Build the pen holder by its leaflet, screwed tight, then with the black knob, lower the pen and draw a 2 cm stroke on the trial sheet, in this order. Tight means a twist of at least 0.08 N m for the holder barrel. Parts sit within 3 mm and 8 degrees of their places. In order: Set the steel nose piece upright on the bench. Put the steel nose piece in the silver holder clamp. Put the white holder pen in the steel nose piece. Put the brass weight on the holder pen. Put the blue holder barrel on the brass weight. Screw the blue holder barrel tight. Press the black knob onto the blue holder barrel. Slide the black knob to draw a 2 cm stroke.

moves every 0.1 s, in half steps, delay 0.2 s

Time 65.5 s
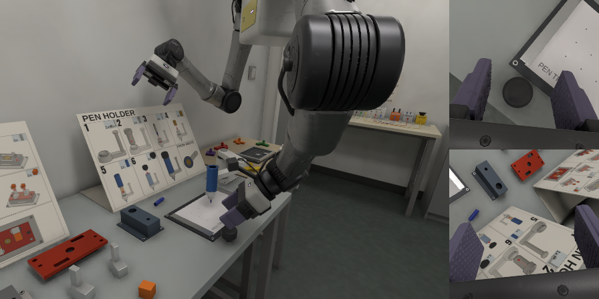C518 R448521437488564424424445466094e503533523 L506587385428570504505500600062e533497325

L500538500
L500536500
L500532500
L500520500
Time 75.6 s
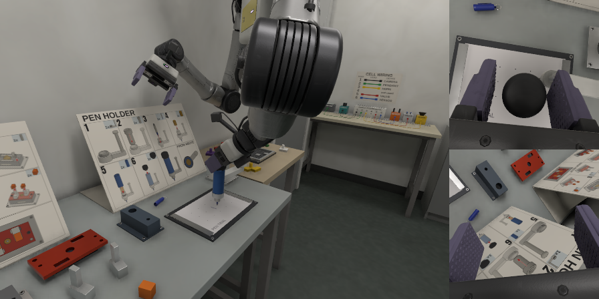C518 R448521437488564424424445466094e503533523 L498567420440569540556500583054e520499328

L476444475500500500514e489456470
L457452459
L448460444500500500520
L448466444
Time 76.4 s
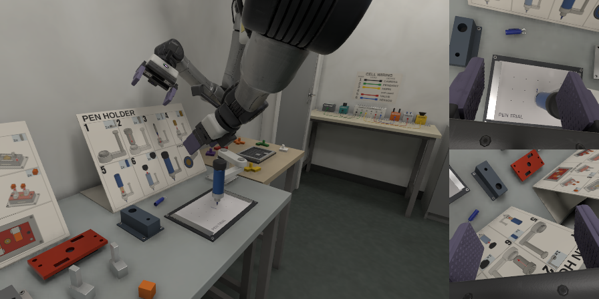C518 R448521437488563424424445466094e503533523 L485549407440569540556500583074e519480316

hold
hold
hold
hold
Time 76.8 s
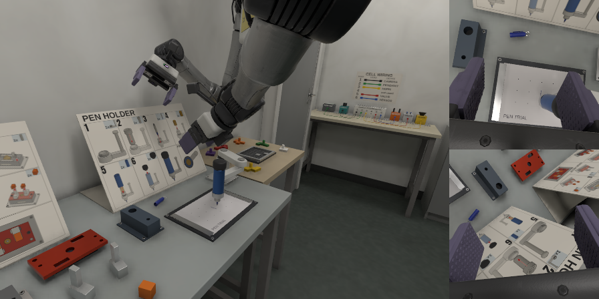C518 R448521437488564424424445466094e503533523 L484548406440569540556500583074e520478315

hold
hold
hold
hold
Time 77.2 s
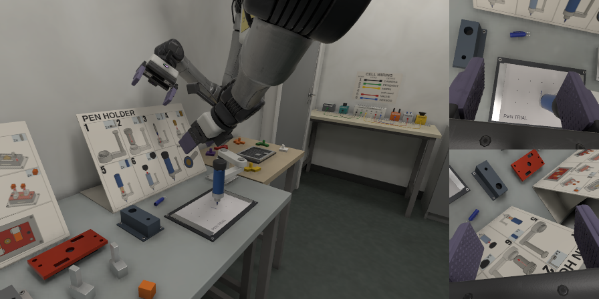C518 R448521437488564424424445466094e503533523 L484548406440569540556500583074e520478315

hold
hold
hold
hold
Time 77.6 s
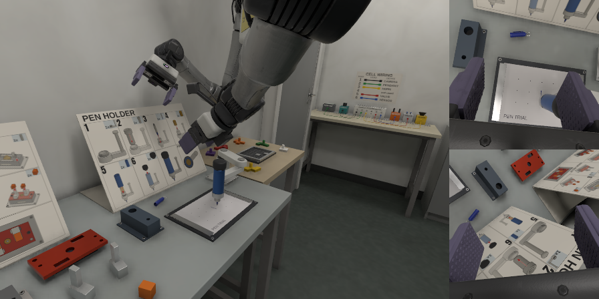C518 R448521437488564424424445466094e503533523 L484548406440569540556500583074e520478315

done
